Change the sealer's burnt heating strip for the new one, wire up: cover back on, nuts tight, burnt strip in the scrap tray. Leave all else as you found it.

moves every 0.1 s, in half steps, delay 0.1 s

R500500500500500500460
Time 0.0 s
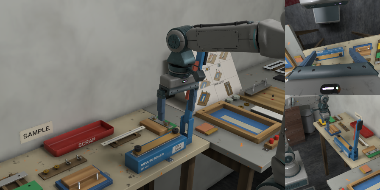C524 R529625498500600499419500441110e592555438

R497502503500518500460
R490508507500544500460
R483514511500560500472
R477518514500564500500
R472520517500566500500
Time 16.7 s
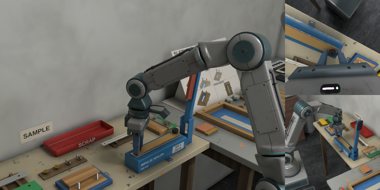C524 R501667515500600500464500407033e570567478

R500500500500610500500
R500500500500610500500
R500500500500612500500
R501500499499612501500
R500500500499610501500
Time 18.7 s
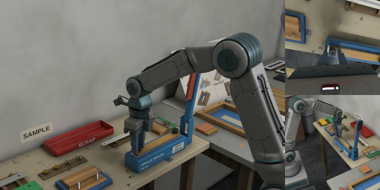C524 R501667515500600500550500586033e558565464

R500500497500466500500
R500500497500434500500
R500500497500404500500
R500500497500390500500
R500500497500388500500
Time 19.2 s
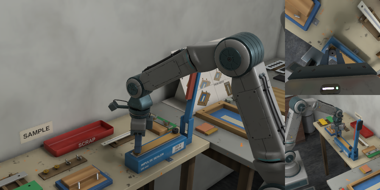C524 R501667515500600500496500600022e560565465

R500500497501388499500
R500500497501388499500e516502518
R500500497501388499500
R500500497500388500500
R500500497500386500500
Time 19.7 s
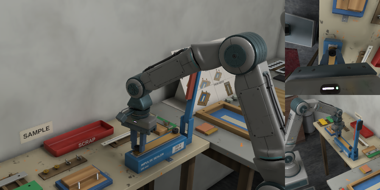C524 R501667515500600500412500548022e563565470

R500500497501386499500
R501500496501388499500
R501500496500388497500
R501500496500388497500
R501500496500388497500e516504524
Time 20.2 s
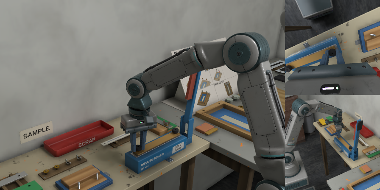C524 R500667515499600501420500440022e567566474

R501500496500388497500
R501500496500386497500
R503500497500386497500
R503500497500388497500
R503500497501388496500
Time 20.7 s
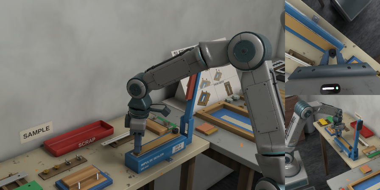C524 R500667515499600500501500400022e570567479

R501500499503388497500
R501500499501388499500e520514531
R501500499501388499500
R501500499501388499500
R501500499501388499500
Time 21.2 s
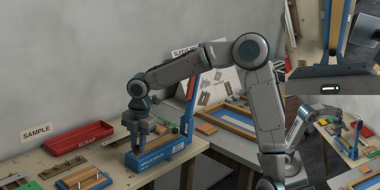C524 R500667515500600500587500450022e575570486

R501500499501388499500
R501500499501390499500
R500500500500390497500e520526542
R500500500500388497500
R500500500499388499500
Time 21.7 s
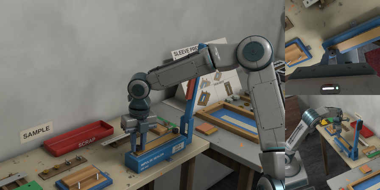C524 R501667515500600500587500550022e580575496

R500500500499398499500
R500500500500436500500
R499500499500476500500
hold
hold
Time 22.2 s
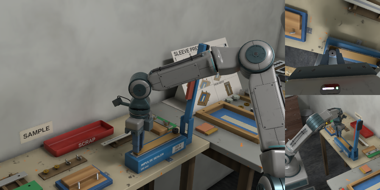C524 R501667515500600500543500590022e584581503

R499500499500516500511
R499500499500536500500
R500500500500568500500
R500500500500596500500
R500500500500608500500
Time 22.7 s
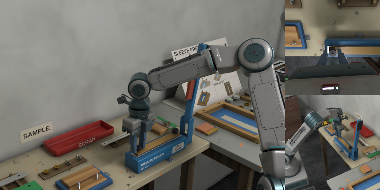C524 R500667515500600500573500569033e582578500

R500500500500610500500
R500498500501610501500e484478468
R500498500501610501500
R503500500499612501500
R501500499499612501500
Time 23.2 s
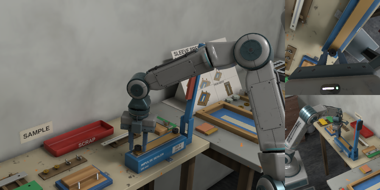C524 R500667515500600500596500473033e577572490

R500500500500610500500
R500500500500610500500
R500500500501610501500
R500498500501610501500
R500498500499610501500
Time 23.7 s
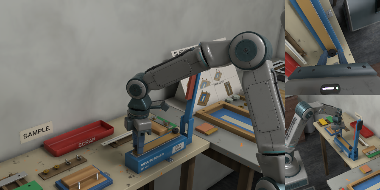C524 R501667515500600501515501401033e571567480

R500500500499612501500
R500500500499612501500
R500500500500610500500
R501500501500610500500
R500500500500610500500
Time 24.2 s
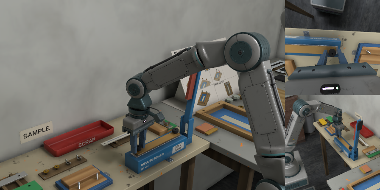C524 R501667515500600500430500429033e567566476

R500500500499610501500
R500500500499612501500e493498487
R501500499500612500500
R500500500500610500500
R499500499501610501500
